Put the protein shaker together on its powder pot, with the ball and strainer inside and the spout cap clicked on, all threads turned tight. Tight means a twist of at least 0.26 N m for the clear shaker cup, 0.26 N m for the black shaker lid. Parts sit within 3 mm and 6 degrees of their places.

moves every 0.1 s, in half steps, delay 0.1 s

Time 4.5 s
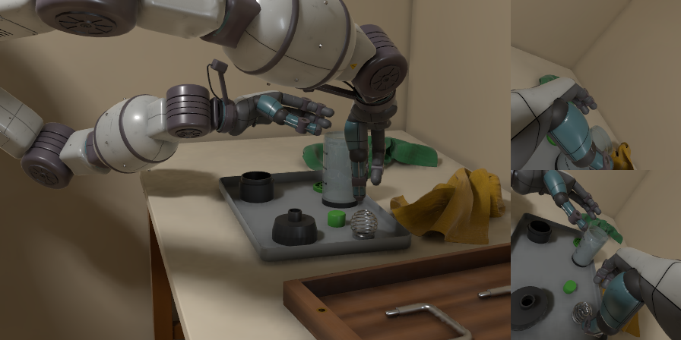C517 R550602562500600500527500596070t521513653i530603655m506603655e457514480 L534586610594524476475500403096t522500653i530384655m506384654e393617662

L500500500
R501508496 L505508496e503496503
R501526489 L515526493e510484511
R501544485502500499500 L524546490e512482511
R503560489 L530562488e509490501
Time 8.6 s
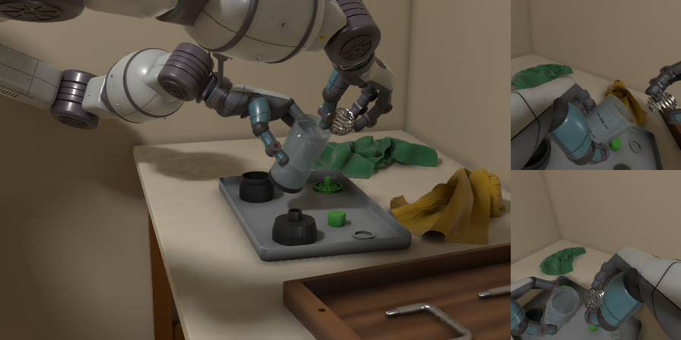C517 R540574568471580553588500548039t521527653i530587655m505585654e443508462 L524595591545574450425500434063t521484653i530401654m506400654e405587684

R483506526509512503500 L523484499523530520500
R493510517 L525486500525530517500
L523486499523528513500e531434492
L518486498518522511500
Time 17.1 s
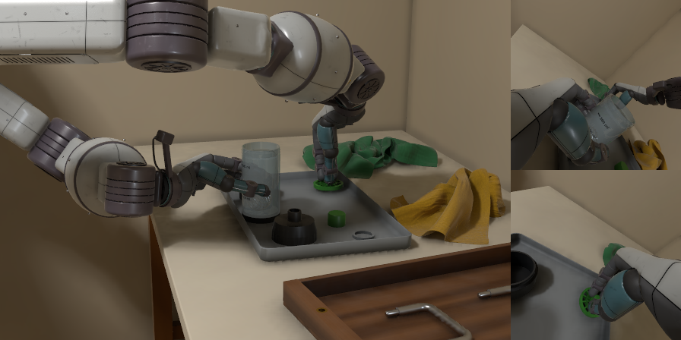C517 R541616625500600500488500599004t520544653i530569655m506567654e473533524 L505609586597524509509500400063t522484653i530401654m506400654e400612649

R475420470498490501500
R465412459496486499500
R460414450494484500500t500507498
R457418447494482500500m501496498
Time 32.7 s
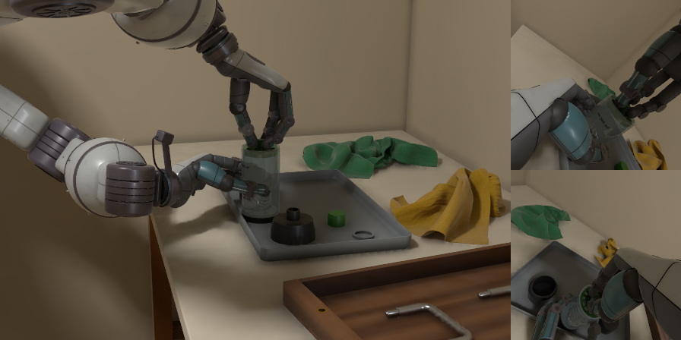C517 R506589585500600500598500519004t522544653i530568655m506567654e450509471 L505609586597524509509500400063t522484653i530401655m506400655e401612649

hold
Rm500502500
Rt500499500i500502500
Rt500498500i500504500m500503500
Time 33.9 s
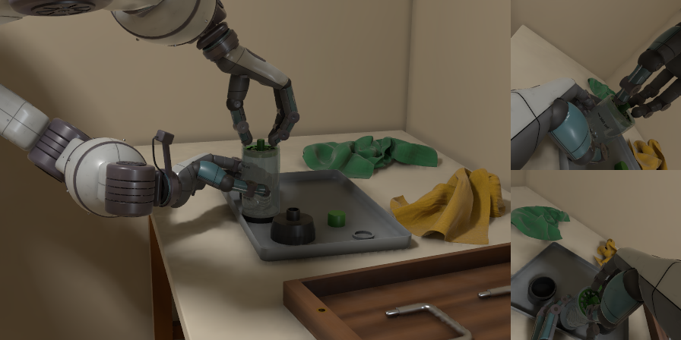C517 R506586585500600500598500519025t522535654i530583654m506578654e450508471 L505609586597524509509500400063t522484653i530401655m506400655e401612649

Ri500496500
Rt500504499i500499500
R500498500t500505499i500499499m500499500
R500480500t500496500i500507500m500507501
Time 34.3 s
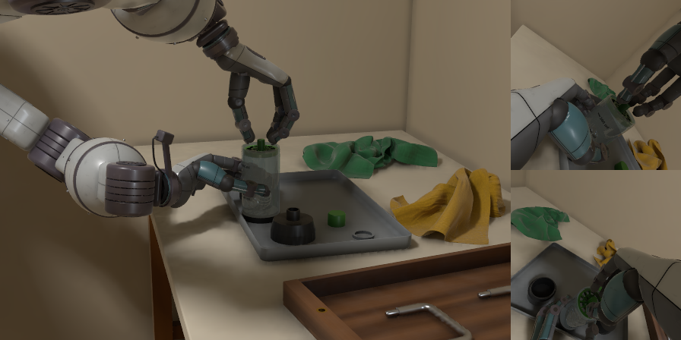C517 R507586585500600500598500519020t522539653i530580654m506578654e450508471 L505609586597524509509500400063t522484653i530401655m506400655e401612649

R503460497500496500500t499477502i500522502m500523502
R516464472500476500500t499464501i500532501m500531501
R531486441500452500500t500469500i500526500
R538526424500438500500i500514498m500516498
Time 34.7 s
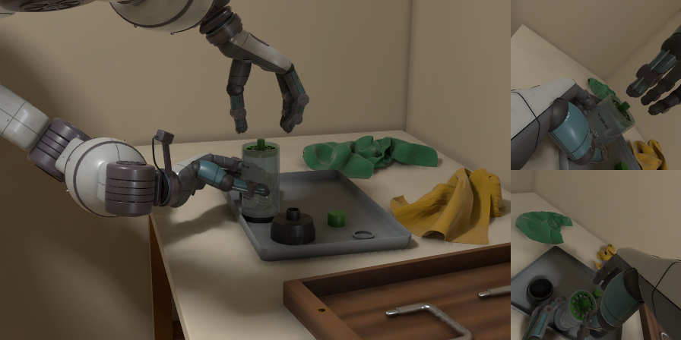C517 R508580582500600500595500530073t521513655i530607656m506604656e447507468 L505609586597524509509500400063t522484653i530401655m506400655e401612649

R538560429501434502500m500508499 Lt503464492
R531576441501438502500e472536461
R528570451500444500500e484526478
R527562453502448499500e491528484
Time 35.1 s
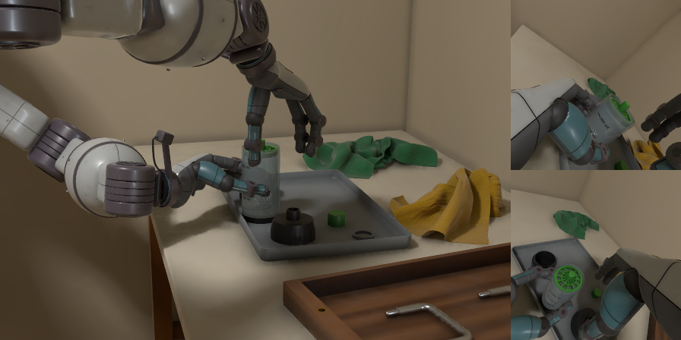C517 R515592568500600499573501569094t521501654i530615654m506615655e439516456 L505609586597524509509500400063t522484653i530401655m506400655e401612649

R524558456502454499500e497532491
R523552461502460499500
R513532477500474500500
R506512492
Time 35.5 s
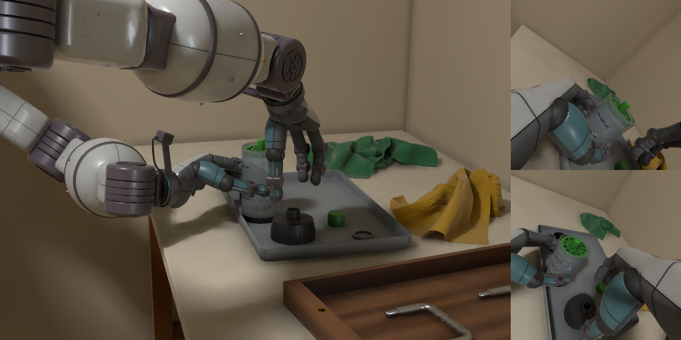C517 R520603560500600500548500588094t521501654i530615654m506615655e438521453 L505609586597524509509500400063t522484653i530401655m507400655e401612649

hold
hold
hold
hold
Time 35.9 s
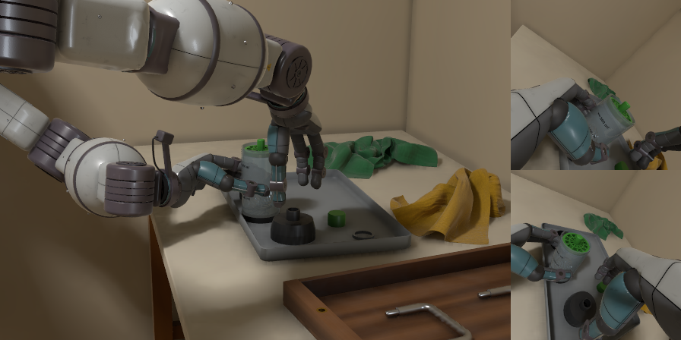C517 R520603559500600500546500589094t521501654i530615654m506615655e439522454 L505609586597524509509500400063t522484653i530401655m507400655e401612649

R498522501
R495544504
R495564504
R499570503500498500500
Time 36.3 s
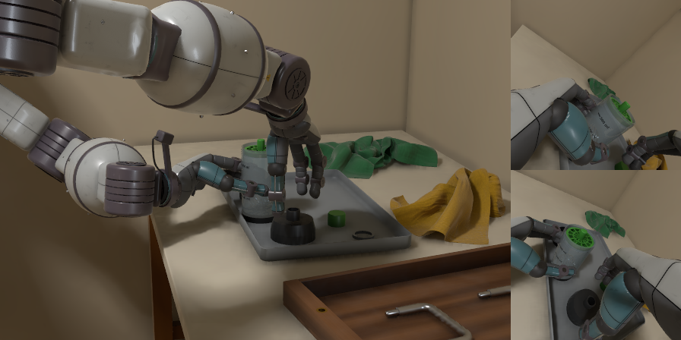C517 R520611560500600500546500589094t521501654i530615654m506615655e440523455 L505609586597524509509500400063t522484653i530401655m506400655e401612649

R500562500
R500546500500500500500
R500524500
hold
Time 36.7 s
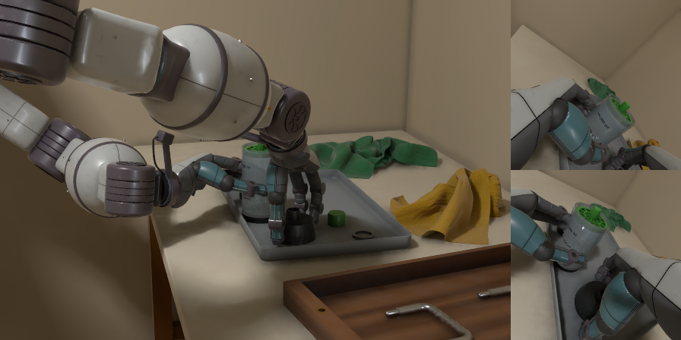C517 R520621560500600500545501589094t521501654i530615654m506615655e442525457 L505609586597524509509500400063t522484653i530401655m507400655e401612649

hold
hold
hold
hold
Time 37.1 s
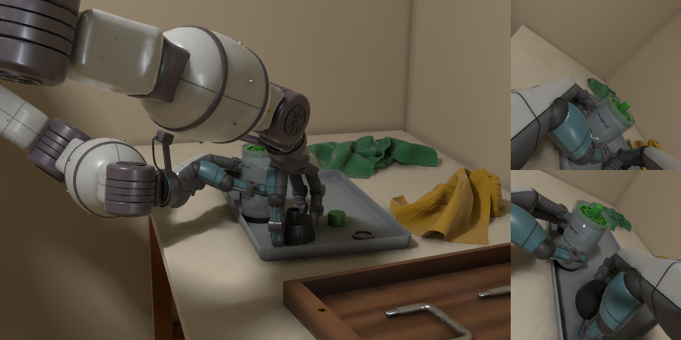C517 R520621560500600500546500589094t521501654i530615654m506615655e442525457 L505609586597524509509500400063t522484653i530401655m507400655e401612649

R498498501
hold
hold
hold
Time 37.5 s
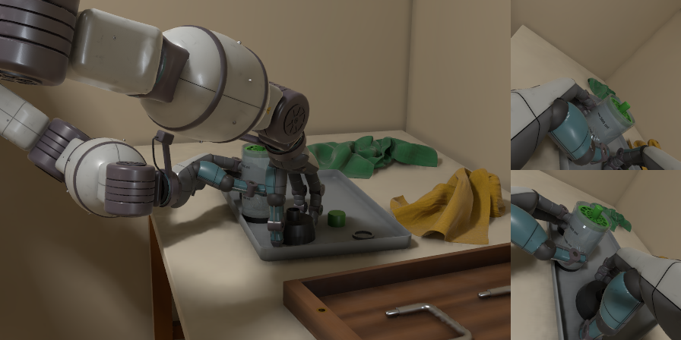C517 R519621560500600500546500589094t521501654i530615654m506615655e442525457 L505609586597524509509500400063t522484653i530401655m507400655e401612649

Rt500502500i500495501m500497500
Rt500505500i500491501m500493500
Rt500508500i500489500m500490500
Rt500510500i500490500m500489500
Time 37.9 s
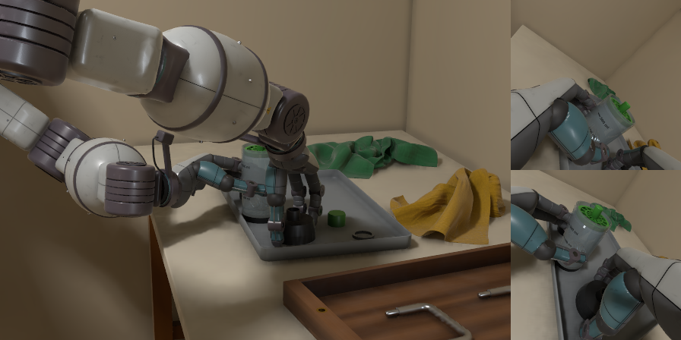C517 R519621560500600500546500589082t522506654i530607655m506608655e442525457 L505609586597524509509500400063t522484653i530401655m507400655e401612649

Rt500510500i500490500m500489500
Rt500498500i500501500m500489500
Rt500504500i500497500m500499500
Rt501520499i500489499m500497499
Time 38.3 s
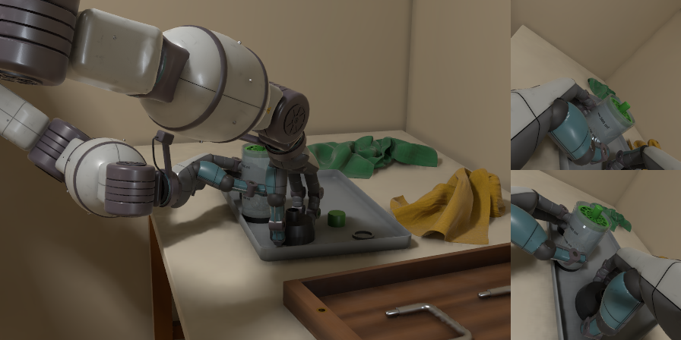C517 R519621560500600500546500589074t522507654i530603655m505600655e442525457 L505609586597524509509500400063t522484653i530401655m507400655e401612649

Rt501534496i500480497m501494497
Rt502535495i499479497m501490497
R500488500t502536494i499476496m501486497
R500466500
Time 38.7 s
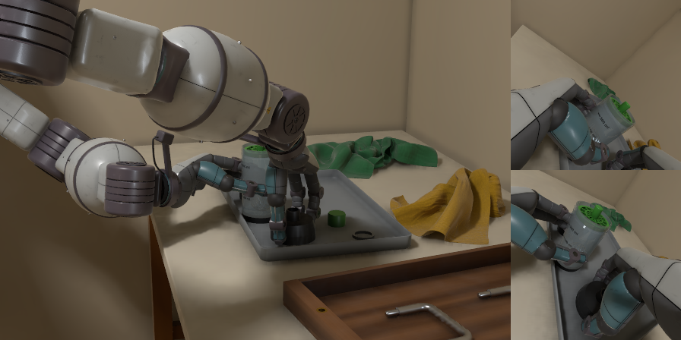C517 R519620560500600500546500589070t521511653i530601655m506601654e442525457 L505609586597524509509500400063t522484653i530401655m507400655e401612649

R503444497500484500500e493504492
R503428491498460501500m500487498e499508498
R504426486497440503500e509502510
R506428485497426503500
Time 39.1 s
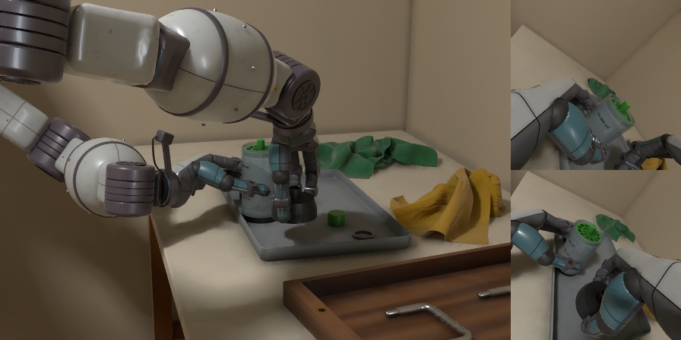C517 R520609559500600499529501596069t521511653i530600655m505601654e441525455 L505609586597524509509500400063t522484653i530401655m506400655e401612649

R506430485497420503500
R506432485496416501500
R506432485496416501500
R506432485496418501500
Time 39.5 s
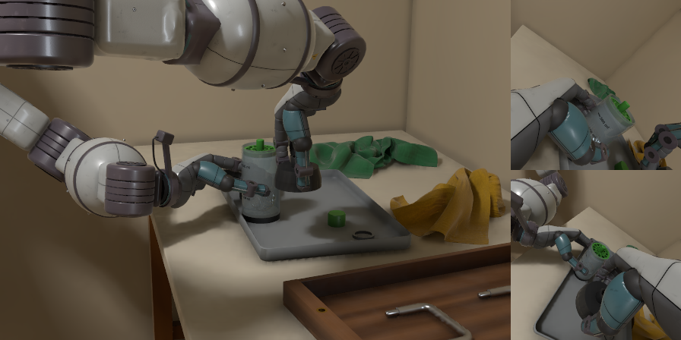C517 R521592555502600498465503594069t521511653i530600655m505601654e449522465 L505609586597524509509500400063t522484653i530401655m506400655e401612649

R504434486496418501500
R501438491496418499500
R497450503494418500500
R488464521494418500500e538482572
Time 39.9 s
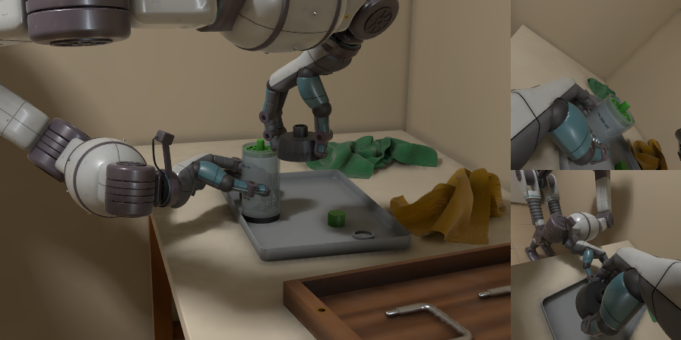C517 R521581552505600498424505565069t521511653i530600655m505601654e454518474 L505609586597524509509500400063t522484653i530401655m506400655e401612649

R479480538496416499500
R473494551495418497500
R469498559497418497500
R468500561497418499500
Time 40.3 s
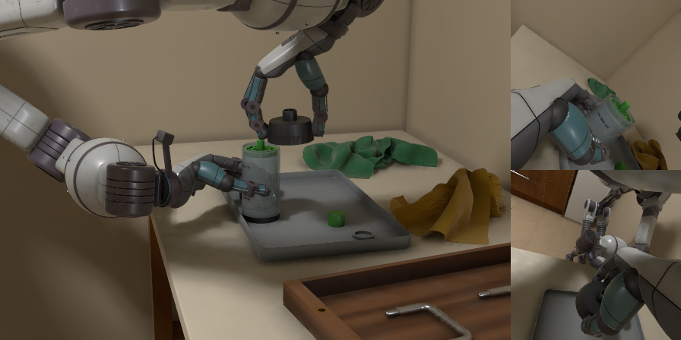C517 R517577561507600500401507511069t521511653i530600655m505601654e461514487 L505609586597524509509500400063t522484653i530401655m507400655e401612649

R468500561497418499500
R468502561499418498500
R467502559499420498500e516492549
R469502559499422498500
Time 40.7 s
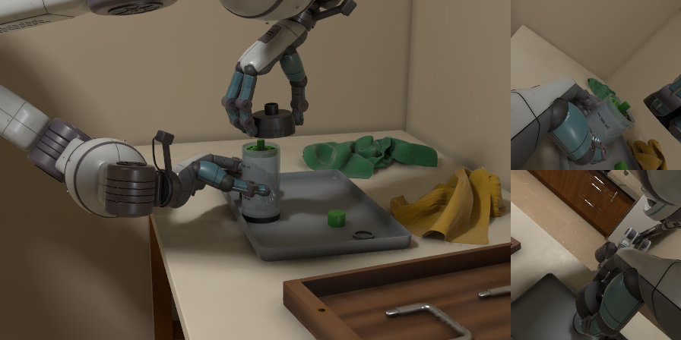C517 R510578575507600505415509448069t521511653i530600655m505601654e466510502 L505609586597524509509500400063t522484653i530401655m507400655e401612649

R474512549499434498500
R483532531501456497500
R492540513502480499500
R499526503500494500500
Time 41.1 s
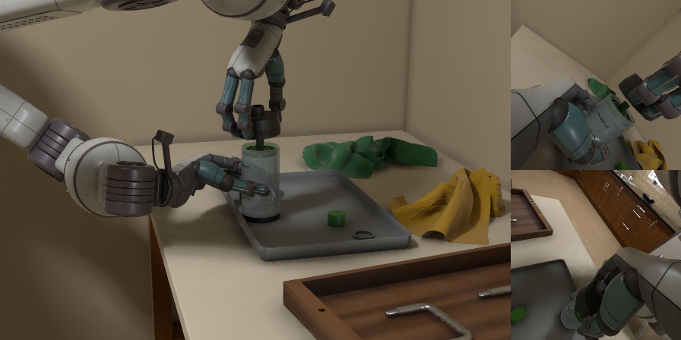C517 R506582582507599508438510422069t521511653i530600655m505601654e467510506 L505609586597524509509500400063t522484653i530401655m506400655e401612649

hold
hold
hold
hold
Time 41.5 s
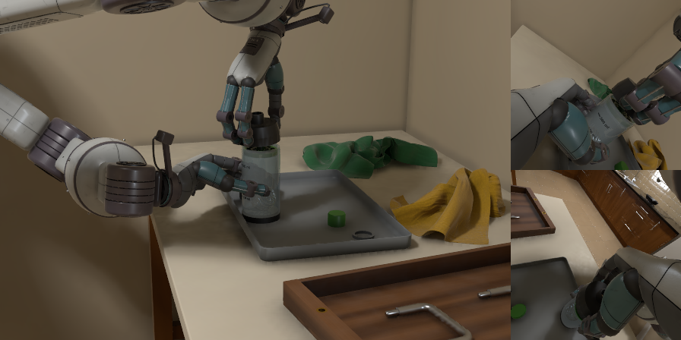C517 R506584582507600507439510422069t521511653i530600655m505601654e467511507 L505609586597524509509500400063t522484653i530401655m506400655e401612649

R500502500
R502508499
R502512499503500501500
R502514499
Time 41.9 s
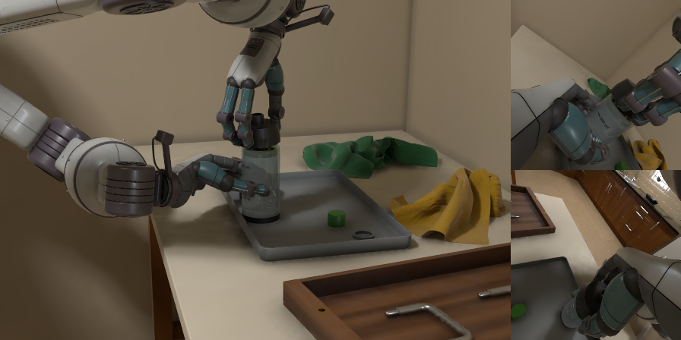C517 R506585582506599508438510422069t521511653i530600655m505601654e467511507 L505609586597524509509500400063t522484653i530401655m506400655e401612649

R500510500
R501508502
R501504504
R504504505
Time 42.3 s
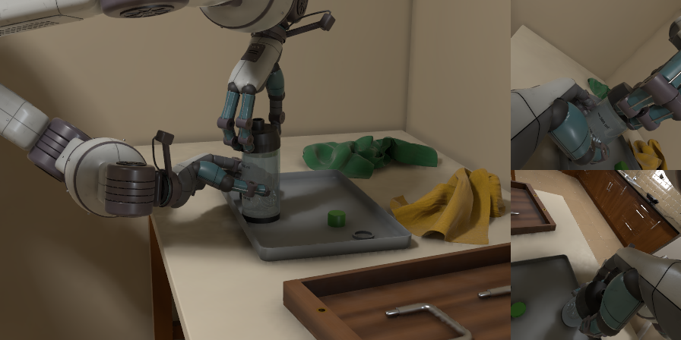C517 R506587583506599509438510422069t521511653i530600655m505601654e468512507 L505609586597524509509500400063t522484653i530401655m506400655e401612649

R504504505
R506504504
R506504506
R506504506
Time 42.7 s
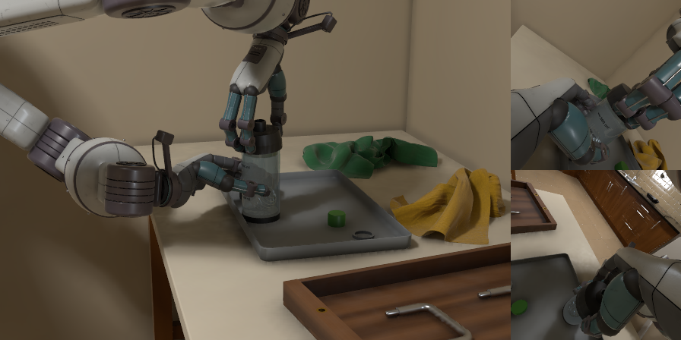C517 R507587583506599509438510422069t521511653i530600655m505601654e468512508 L505609586597524509509500400063t522484653i530401655m506400655e401612649

R504506507498500501500
R504508507493500504500
R504506507490500508500
R504506505490500508500
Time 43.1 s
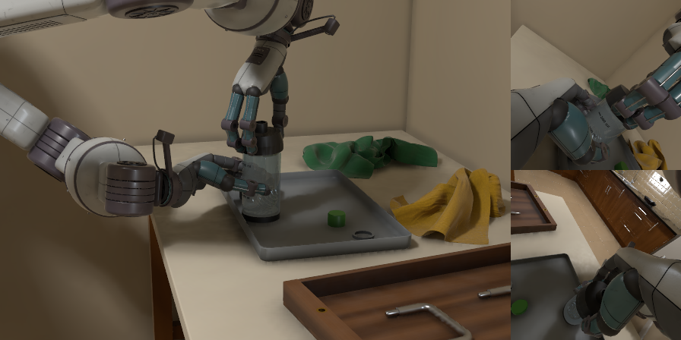C517 R507588584503600505438506422069t521512653i530600654m505601654e469513511 L505609586597524509509500400062t523483653i530401655m506400655e401612649

R501506502491500505500
R499508498
R499508496
hold
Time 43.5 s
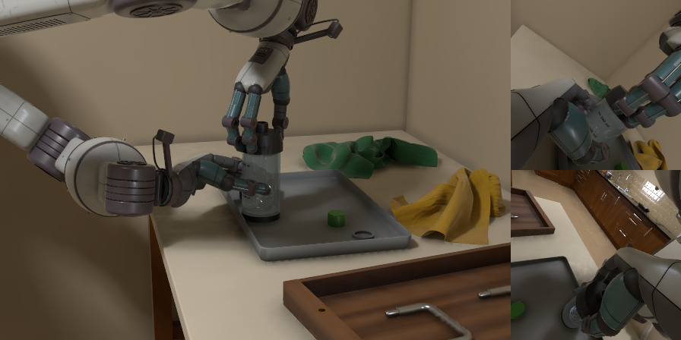C517 R507588584501600501438501422068t521512653i530600654m505601654e470513515 L505609586597524509509500400063t523483653i530401655m506400655e401612649

R499506498499500503500
hold
hold
R500506500497514503500
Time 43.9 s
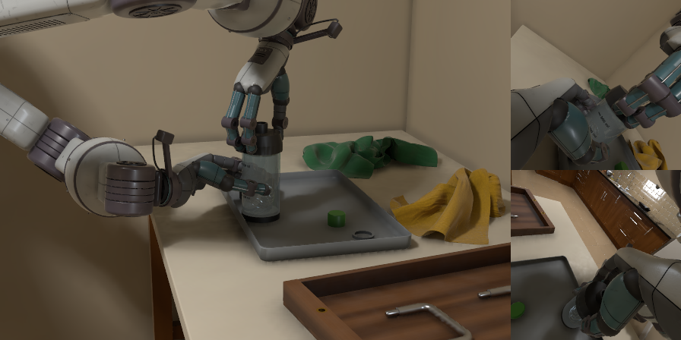C517 R507588584501600502438502422068t521512653i530600654m505601654e470513514 L505609586597524509509500400063t523483653i530401655m506400655e401612649

R499506498497544503500
R499506498499568503500
R499506498499578503500
R499504498499578503500
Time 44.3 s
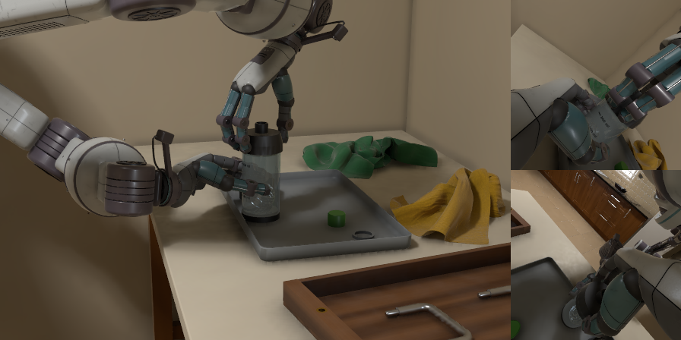C517 R507589584502600501412502453068t521512653i530600654m505601654e469514512 L505609586597524509509500400063t523483653i530401655m506400655e400612650

R497504499499580503500
R498506501499580504500
R500506500501580504500
R500504500501580504500
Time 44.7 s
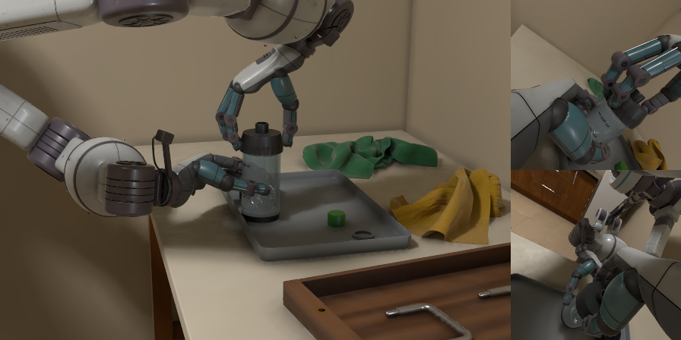C517 R507589584502600500400502507068t521512653i530600654m505601654e467515503 L505609586597524509509500400063t523483653i530401655m507400655e401612650

R499504498501580504500
R500506500503578503500
R500506500503578501500
R500504500503580501500
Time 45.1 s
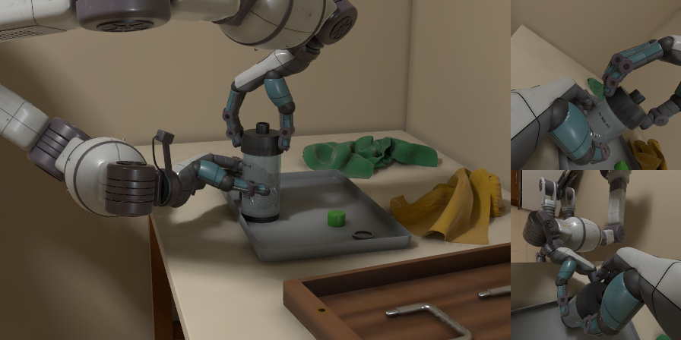C517 R506589584502600498419502559068t521512653i530600654m505601654e462515490 L505609586597524509509500400063t523483653i530401655m507400655e401612650

R500504500503580503500
R500504500505580503500t504535494i498477496m502487497
R502504499504580501500
R502504499504580499500
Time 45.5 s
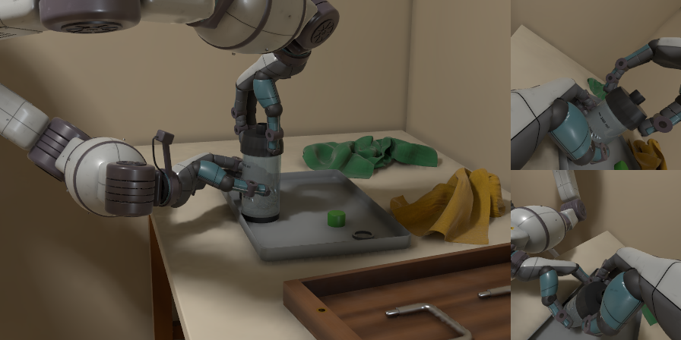C517 R506589584501600498464502593068t522512653i530600654m506601654e455513476 L505609586597524509509500400063t522483653i530401655m507400655e401612649

R503504501504580499500
R502504499504580499500
R502506499506578498500
R502504499506578498500t501534495
